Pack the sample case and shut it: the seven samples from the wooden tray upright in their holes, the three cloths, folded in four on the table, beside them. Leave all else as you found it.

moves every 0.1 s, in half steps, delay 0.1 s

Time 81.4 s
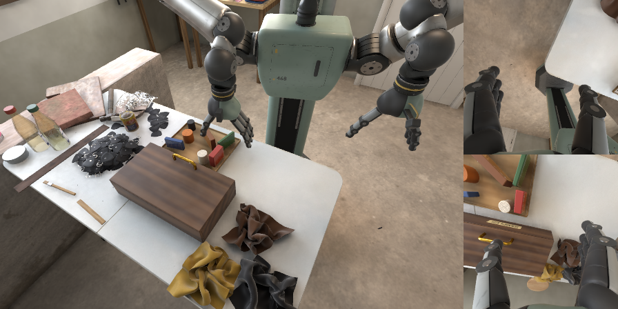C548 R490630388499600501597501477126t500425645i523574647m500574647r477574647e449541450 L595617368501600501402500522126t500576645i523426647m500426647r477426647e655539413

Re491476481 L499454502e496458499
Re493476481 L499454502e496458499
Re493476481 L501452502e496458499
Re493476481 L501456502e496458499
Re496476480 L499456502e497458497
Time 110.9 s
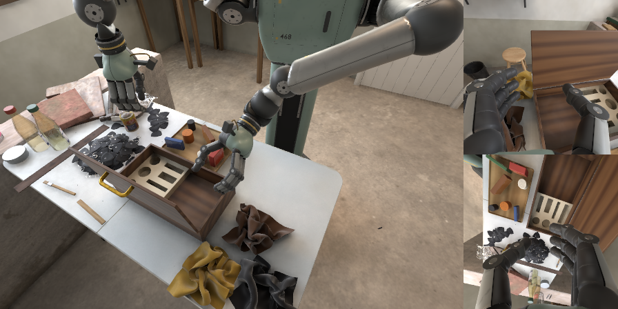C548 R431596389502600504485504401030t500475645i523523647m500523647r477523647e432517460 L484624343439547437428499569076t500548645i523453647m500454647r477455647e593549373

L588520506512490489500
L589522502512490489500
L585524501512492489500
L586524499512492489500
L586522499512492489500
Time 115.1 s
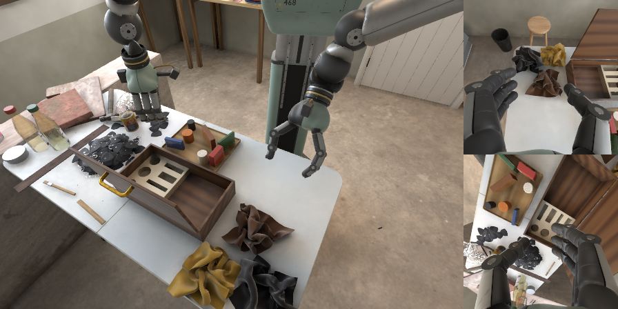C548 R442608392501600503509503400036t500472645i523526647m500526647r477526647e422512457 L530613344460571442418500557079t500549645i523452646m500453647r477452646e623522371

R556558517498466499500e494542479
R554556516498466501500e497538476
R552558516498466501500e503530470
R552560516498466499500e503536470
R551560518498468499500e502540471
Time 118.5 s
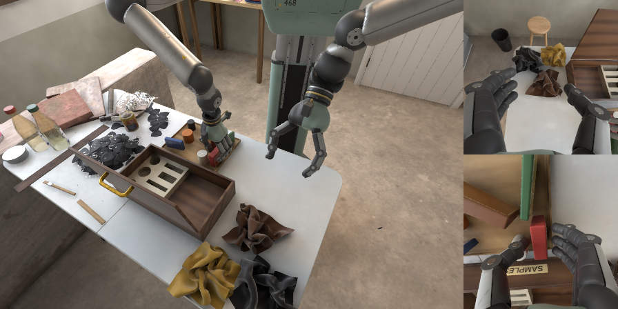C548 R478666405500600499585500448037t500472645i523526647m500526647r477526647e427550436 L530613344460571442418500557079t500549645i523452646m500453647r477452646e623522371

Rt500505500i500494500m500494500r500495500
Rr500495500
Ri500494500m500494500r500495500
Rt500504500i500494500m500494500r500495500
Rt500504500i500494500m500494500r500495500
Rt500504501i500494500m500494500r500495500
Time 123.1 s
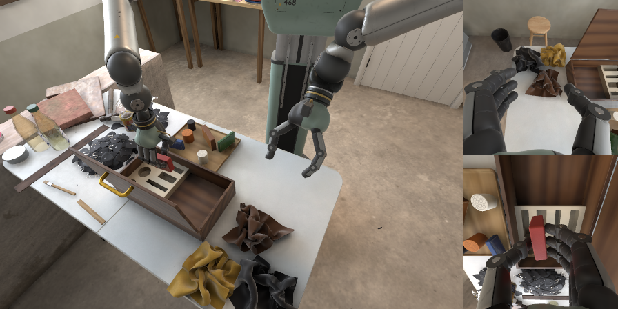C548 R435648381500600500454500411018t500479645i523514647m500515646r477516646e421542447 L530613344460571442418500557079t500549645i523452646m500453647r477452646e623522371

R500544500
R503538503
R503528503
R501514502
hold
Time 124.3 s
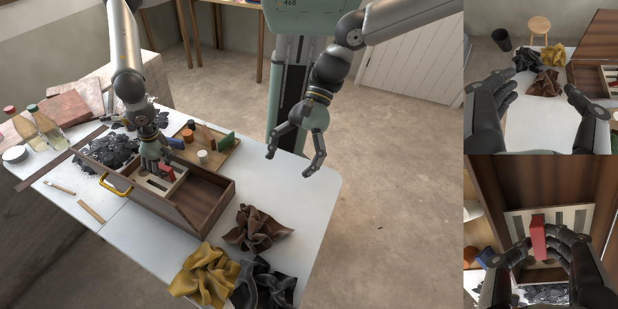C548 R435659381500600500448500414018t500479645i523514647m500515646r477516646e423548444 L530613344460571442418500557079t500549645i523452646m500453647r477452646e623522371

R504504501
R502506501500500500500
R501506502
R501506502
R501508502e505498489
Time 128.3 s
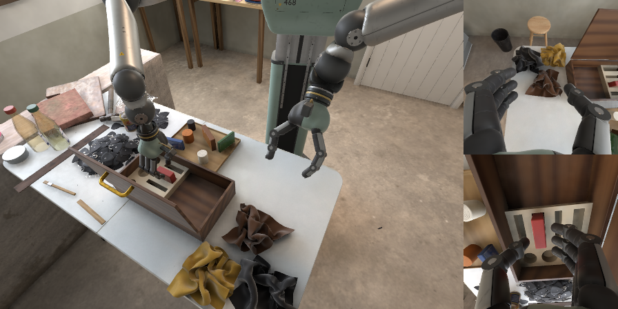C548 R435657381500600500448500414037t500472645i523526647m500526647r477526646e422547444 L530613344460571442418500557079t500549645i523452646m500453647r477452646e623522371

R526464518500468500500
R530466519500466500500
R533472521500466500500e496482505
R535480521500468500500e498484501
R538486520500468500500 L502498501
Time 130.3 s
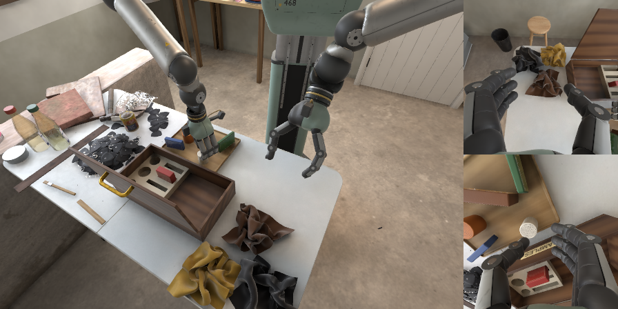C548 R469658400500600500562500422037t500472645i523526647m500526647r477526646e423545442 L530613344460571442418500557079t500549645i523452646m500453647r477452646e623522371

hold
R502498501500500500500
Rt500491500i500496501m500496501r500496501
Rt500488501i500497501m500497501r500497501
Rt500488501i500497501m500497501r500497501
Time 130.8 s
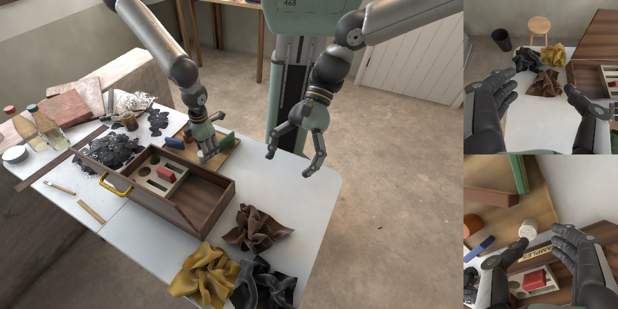C548 R469659400500600500565500424038t500469645i523524647m500525647r477524647e423546442 L530613344460571442418500557079t500549645i523452646m500453647r477452646e623522371

Rt500488500i500497501m500497501r500497501
Rt500488500i500497501m500497501r500497501
Rt500488500i500496501m500496501r500497501
Rt500488499i500495500m500495500r500496500
Rt500490499i500494499m500495500r500495500
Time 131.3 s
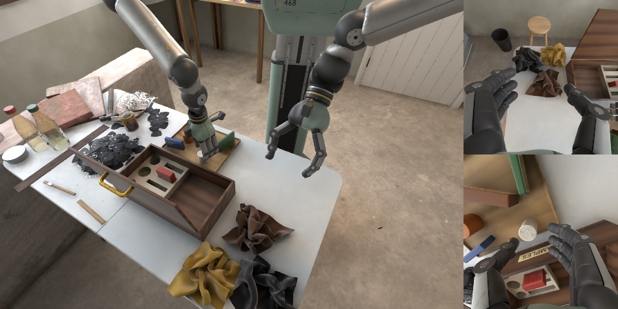C548 R469659400500600500564500424051t500452646i523520649m500520649r477520648e423546442 L530613344460571442418500557079t500549645i523452646m500453647r477452646e623522371

Rt500491499i500494498m500494499r500495499
Ri500494499m500494499r500495499
Rt500495500i500495499m500494499r500494499
Rt500496500i500495499m500494499
Rt500496500i500496499m500495499r500495499
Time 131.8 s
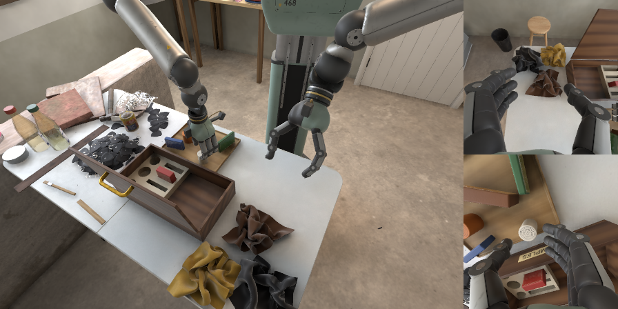C548 R469659400500600500564500424053t500441645i523512647m500512648r477513647e423546442 L530613344460571442418500557079t500549645i523452646m500453647r477452646e623522371

Rt500496500r500496499
R503510503t500496500
R503524503t500496500i500499500
R502530501t500496500
R504528501t500496500
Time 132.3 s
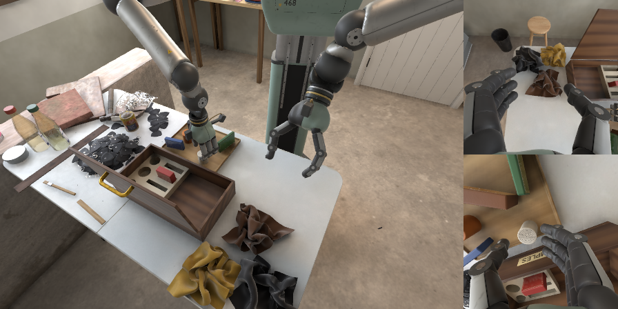C548 R469662400500600500564500424055t500436645i523509647m500508647r477509646e424547441 L530613344460571442418500557079t500549645i523452646m500453647r477452646e623522371

R504528501t500497500
R504528501
R502516501
R501504502
hold
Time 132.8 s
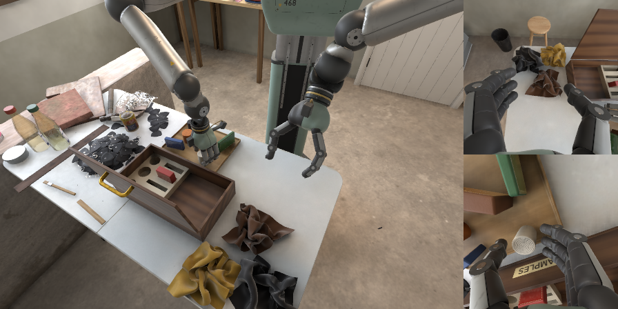C548 R469669400500600500564500424058t500432645i523508647m500508647r477508646e425551439 L530613344460571442418500557079t500549645i523452646m500453647r477452646e623522371

hold
Rt500507500i500494497m500495497r500494497
Rt500509502i500492497m500492497r500492497
Rt500509502i500493497m500492497r500493497
Rt500509501i500494497m500494497r500494497
hold
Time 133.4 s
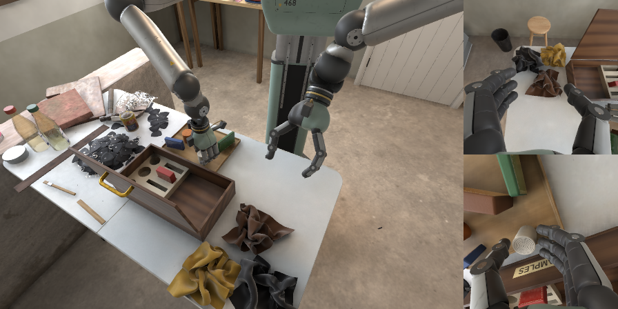C548 R469669400500600500564500424045t500439646i523502644m500502644r477502644e425551439 L530613344460571442418500557079t500549645i523452646m500453647r477452646e623522371

Rt500505500i500497498m500498498r500497498
Rt500505499i500498498m500498498r500497498
Rt500505499r500498498
Rt500505499i500498498m500498498r500498498
Rt500507499i500498498r500498498
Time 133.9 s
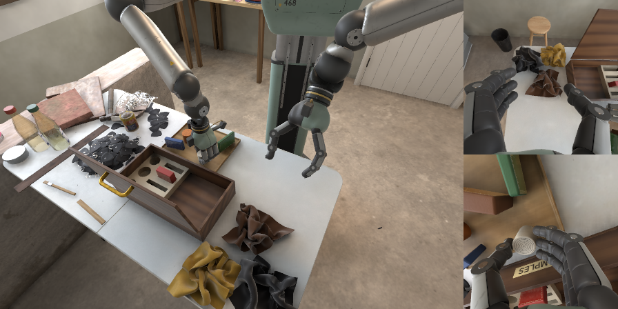C548 R469669400500600500564500424035t500447646i523497641m500499642r477497640e425551439 L530613344460571442418500557079t500549645i523452646m500453647r477452646e623522371

Rt500508499r500498498
Rt500510499i500498498
Rt500513499r500499498
R502494501
R502490501
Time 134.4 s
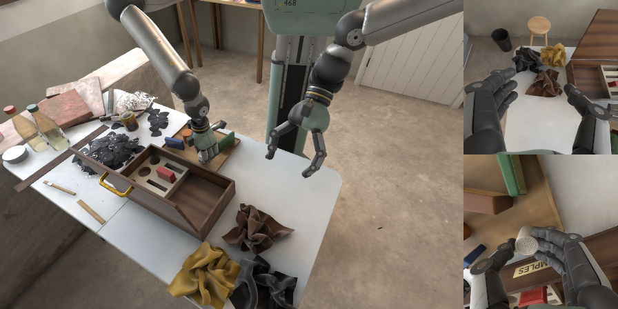C548 R469669400500600500564500424033t500452645i523495638m500503643r477495637e425551439 L530613344460571442418500557079t500549645i523452646m500453647r477452646e623522371

R502482501
R503478503
R501484502
hold
R502498501
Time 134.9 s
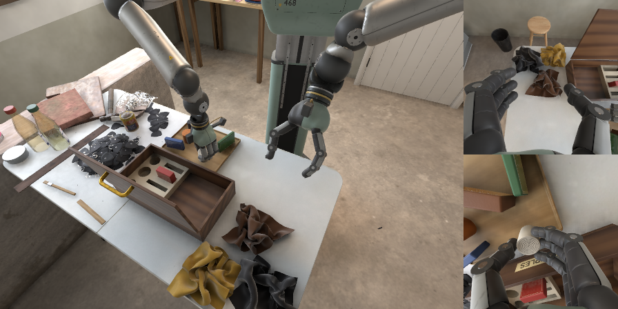C548 R469665400500600500564500424033t500453645i523495638m500505643r477495637e424550440 L530613344460571442418500557079t500549645i523452646m500453647r477452646e623522371

hold
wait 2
R501474502
R501448502e494470506
R498432501500506500500e493460510
R492428500500512500500
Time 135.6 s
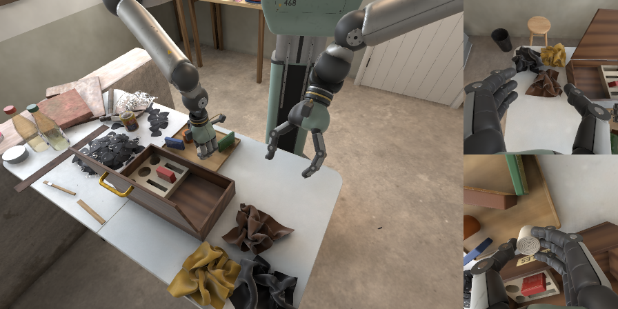C548 R469660400500600500564500424033t500453645i523495638m500505643r477495637e423547442 L530613344460571442418500557079t500549645i523452646m500453647r477452646e623522371

R467440498500514500500
R442460497501516502500
R426476496502516501500
R424488496500514500500
R422494495500514500500
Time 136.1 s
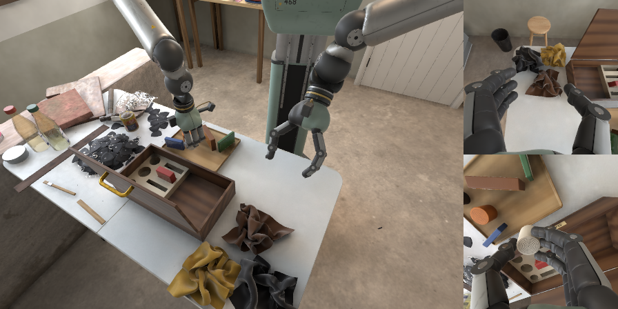C548 R458647399500600500554500416033t500453645i523495638m500505643r477495637e419540451 L530613344460571442418500557079t500549645i523452646m500453647r477452646e623522370

R422496495499514502500
R424498496499514502500
R424498496499516502500e497496516
R424502496499516502500e495496511
R426506496500514500500e499500504
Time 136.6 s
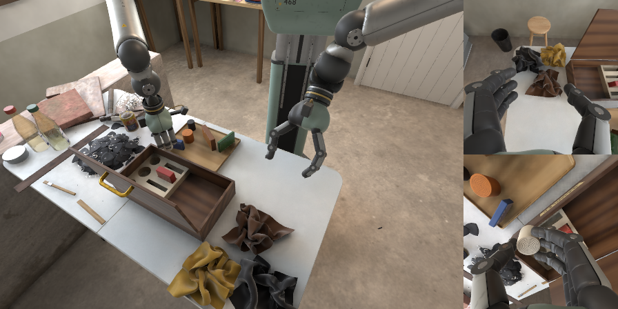C548 R436647397500600500542500409033t500453645i523495638m500505643r477495637e416540460 L530613344460571442418500557079t500549645i523452646m500453647r477452646e623522371

R438524498500514500500
R454540499499514502500
R477548501
R496542501
R502532501
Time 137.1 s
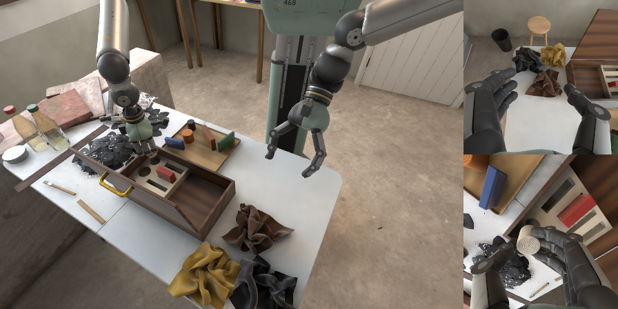C548 R421655396500600500531500405033t500453645i523495638m500505643r477495637e417543459 L530613344460571442418500557079t500549645i523452646m500453647r477452646e623522371

R502522501
R504512501
R504502501
hold
hold
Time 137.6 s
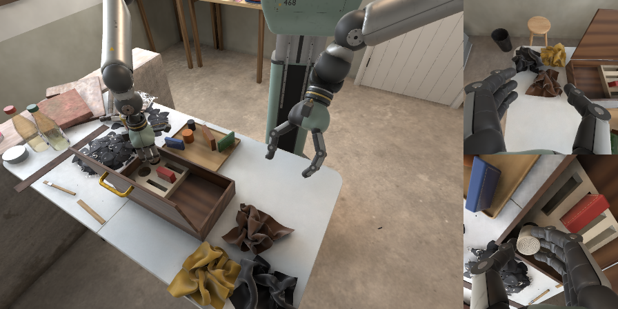C548 R421661396500600500531500405033t500453645i523495638m500505643r477495637e417545457 L530613344460571442418500557079t500549645i523452646m500453647r477452646e623522371

R504502501496500499500
R504506501494502500500
R501504502
R502502501498500499500
R502504501
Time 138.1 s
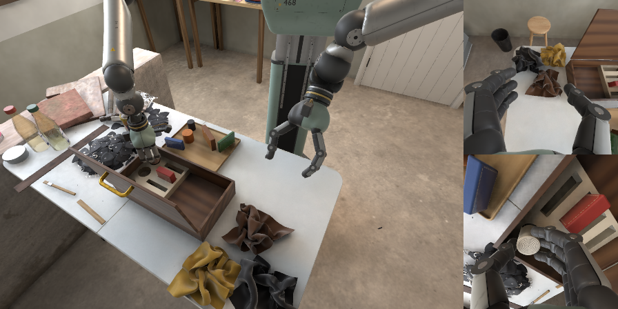C548 R422662396500600497530497405033t500453645i523495638m500505643r477495637e417546458 L530613344460571442418500557079t500549645i523452646m500453647r477452646e623522371

R502506501
R502506501
R501506502
R501508502
R501508502
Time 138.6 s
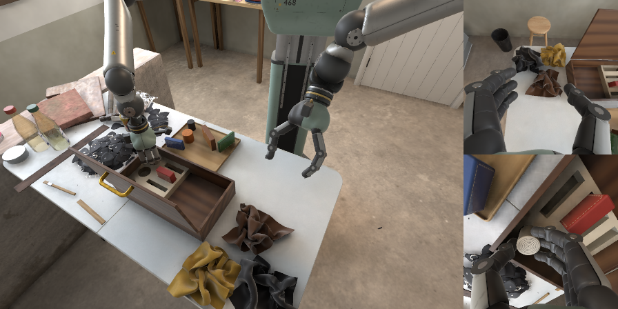C548 R422664396500600497530497405033t500453645i523495638m500505643r477495637e417547458 L530613344460571442418500557079t500549645i523452646m500453647r477452646e623522371

R504508501
R502506501
R502502501
hold
hold
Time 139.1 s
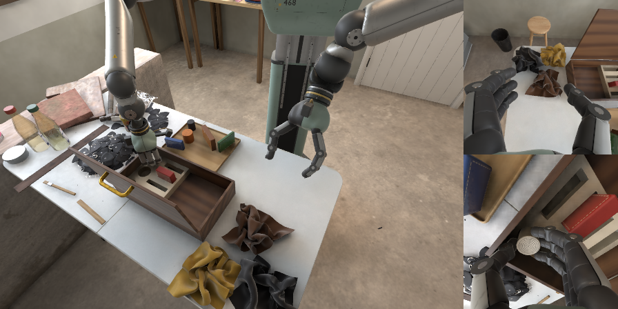C548 R422666396500600497530497405033t500453645i523495638m500505643r477495637e417548457 L530613344460571442418500557079t500549645i523452646m500453647r477452646e623522371

Rt500496500i500507504m500507503r500507504
Rt500493500
Rt500490499i500507504m500508503
R501498502t500489499i500505503m500506502r500503503
Rm500502500r500502502
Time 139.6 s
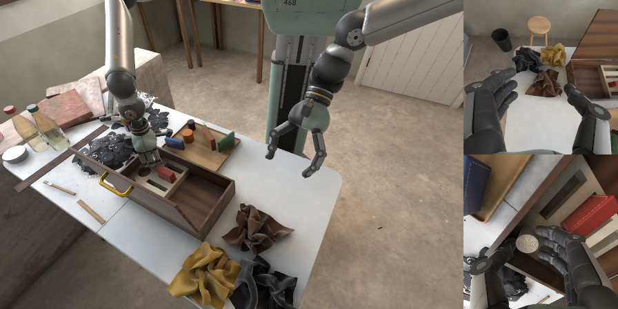C548 R422666395500600497530497405046t500448645i523501642m500512647r477501641e418548457 L530613344460571442418500557079t500549645i523452646m500453647r477452646e623522371

Rt500496499i500503502m500499499r500502502
Rt500501499i500502502r500502502
Rt500506499i500502502r500502502
Rt500510500r500503502
Rt500512500r500502502
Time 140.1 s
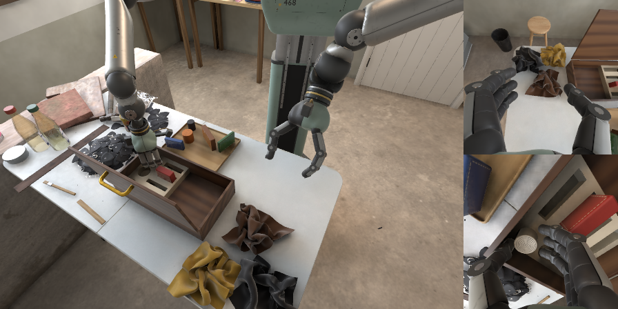C548 R422666396500600497530497405046t500448644i523506645m500512646r477504644e418548457 L530613344460571442418500557079t500549645i523452646m500453647r477452646e623522371

Rt500507501
hold
Rt500501502
R503492497t500499502
R503484497t500497501
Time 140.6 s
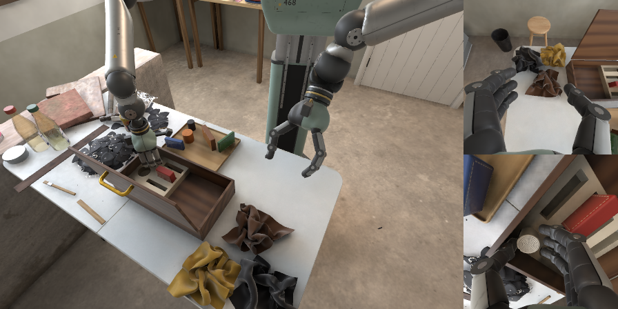C548 R421666396500600497530497405042t500452645i523506645m500512646r477506646e417548457 L530613344460571442418500557079t500549645i523452646m500453647r477452646e623522371

R503476497t500496500
R502468499t500496499
R502460501t500499499
R502458501t500501499
R502470501t500503500
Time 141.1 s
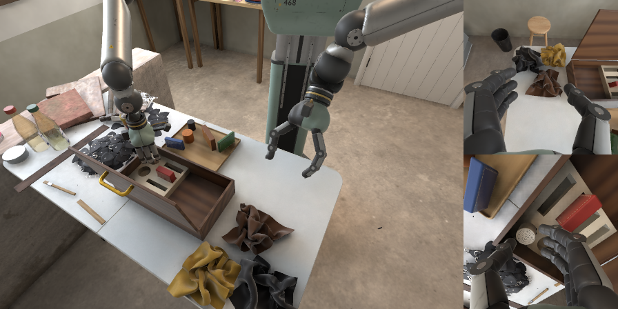C548 R422659395500600497530497405046t500449645i523506645m500512646r477506646e417545459 L530613344460571442418500557079t500549645i523452646m500453647r477452646e623522371

Rt500503500m500499501
hold
Rt500502500
R503496503500498500500e502492494
R512482514499486502500
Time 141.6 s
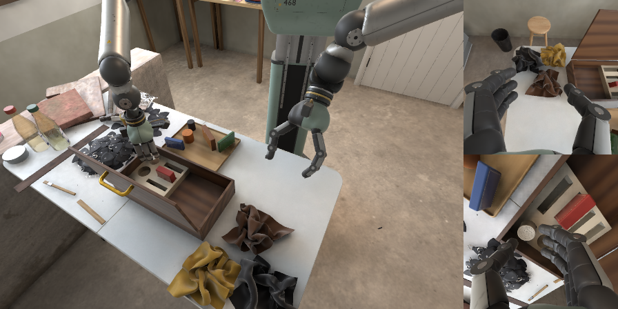C548 R422656395500600497530497405042t500452645i523506645m500511647r477506646e416544460 L530613344460571442418500557079t500549645i523452646m500453647r477452646e623522371

R522468530501472502500
R527470542501466502500
R528478544501466502500
R530486547501468502500
R529490549501468502500
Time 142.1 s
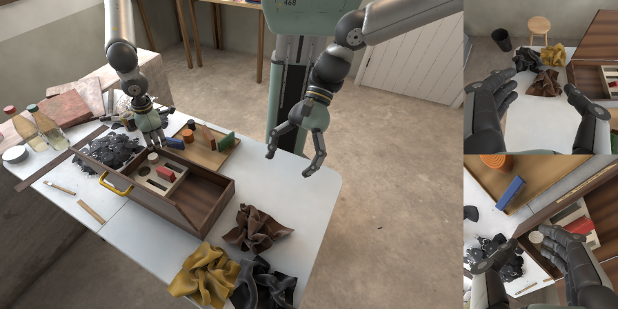C548 R427650404499600497554498416041t500452645i523506645m500511647r477506646e415542468 L530613344460571442418500557079t500549645i523452646m500453647r477452646e623522371

R529494549502466501500
R529496550502466501500
R527498550501468502500
R527500550501468502500
R527500550503466503500
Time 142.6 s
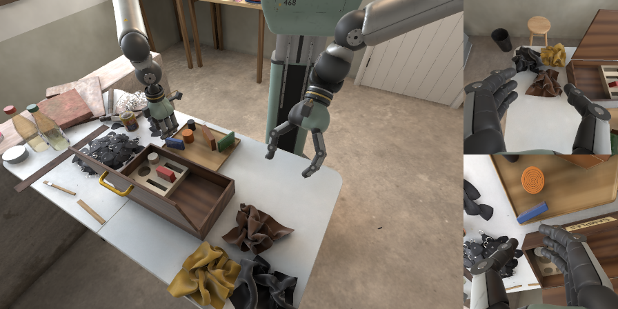C548 R434650417498600498577500437041t500452645i523506645m500511647r477506646e414543479 L530613344460571442418500557079t500549645i523452646m500453647r477452646e623522371

R529500550503466503500
R529502550501468502500
R527502550501468502500
R527502550501466502500
R527502548501466502500
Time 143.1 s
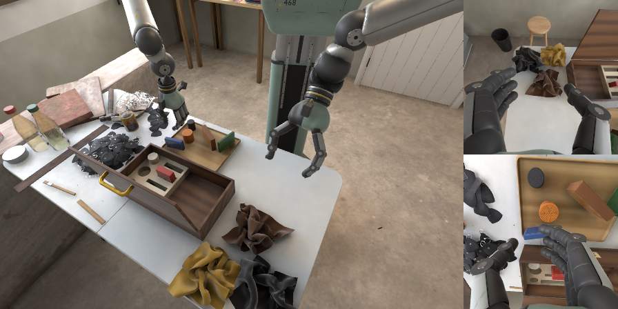C548 R441651431496600499593503464041t500452645i523506645m500511647r477506646e414544489 L530613344460571442418500557079t500549645i523452646m500453647r477452646e623522371

R529504549501468502500
R529506549501468502500
R527510550502466501500
R527512548502466501500
R526518545501468502500
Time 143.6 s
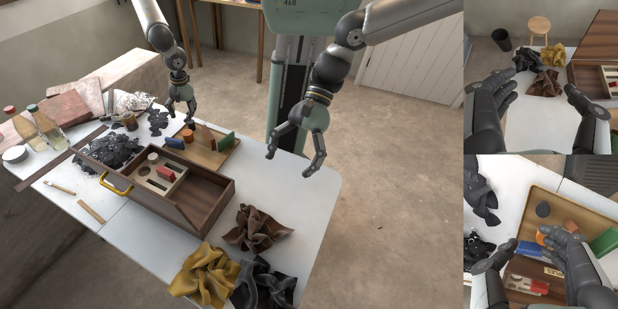C548 R448653444495600499600505495041t500452645i523506645m500511647r477506646e415546498 L530613344460571442418500557079t500549645i523452646m500453647r477452646e623522371

R525524541501468502500
R524534537501466502500
R520536529501468502500
R512522516501482502500
R505506506
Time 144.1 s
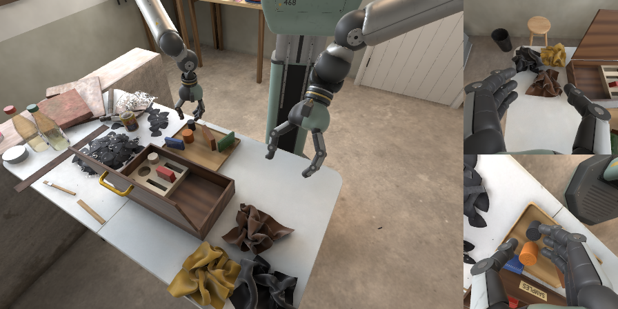C548 R454661453494600498597507525041t500452645i523506645m500511647r477506646e416546500 L530613344460571442418500557079t500549645i523452646m500453647r477452646e623522371

hold
hold
R504508501
R504520501
R504526501500498500500
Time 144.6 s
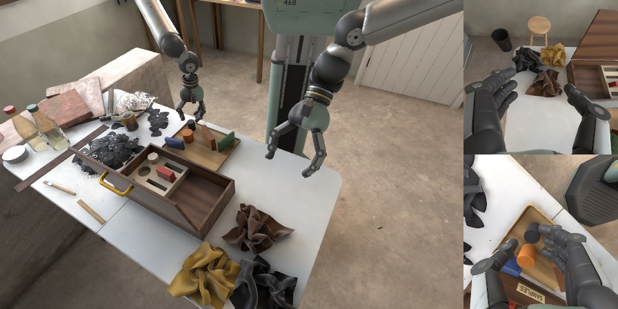C548 R454663453493600498597507525041t500452645i523506645m500511647r477506646e416547499 L530613344460571442418500557079t500549645i523452646m500453647r477452646e623522371

R504524501
R504524501
R504522501498500499500
R504514501
hold
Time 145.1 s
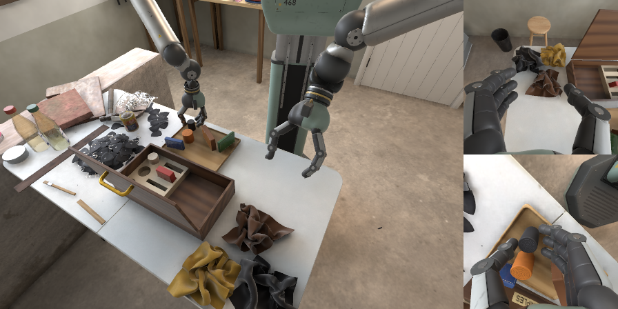C548 R454670453494600498596507526041t500452645i523506645m500511647r477506646e415548493 L530613344460571442418500557079t500549645i523452646m500453647r477452646e623522371

hold
hold
Rt500505500i500496498m500492497r500496498
hold
Ri500496498m500492497
Ri500497498m500493497r500498498
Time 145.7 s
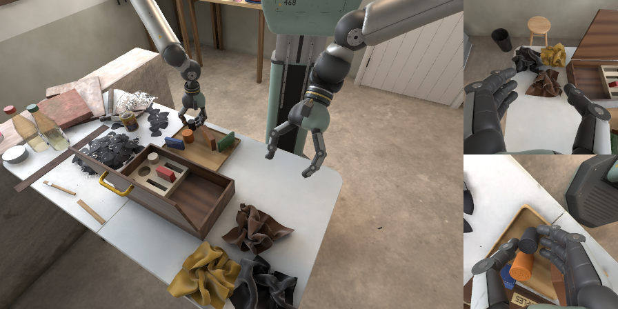C548 R455670453494600498596506526032t500455645i523503644m500505645r477503644e415548493 L530613344460571442418500557079t500549645i523452646m500453647r477452646e623522371

Rt500502500i500498498m500494497
Rt500503500m500493496r500498498
Rt500505500i500499498m500493496r500498498
Rt500506500i500499498
Rt500508501
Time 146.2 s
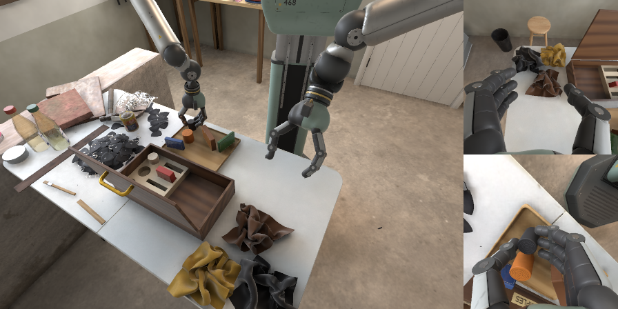C548 R455670453494600498596506526028t500456645i523500641m500502643r477500641e415548493 L530613344460571442418500557079t500549645i523452646m500453647r477452646e623522371

Rt500509500r500499499
Rt500510500
hold
hold
hold
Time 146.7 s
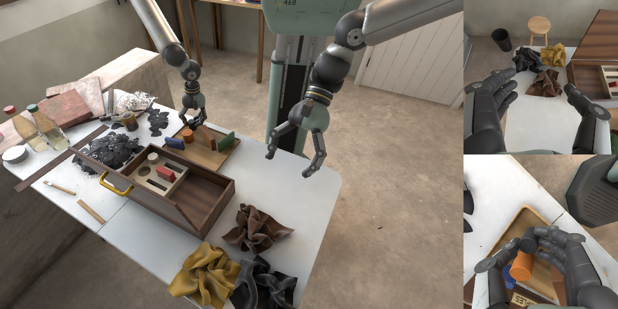C548 R455670453494600498596507526027t500458646i523499640m500503643r477499640e415548493 L530613344460571442418500557079t500549645i523452646m500453647r477452646e623522371

hold
R502494501
R502490501
R502482501
R503476503
R501482502
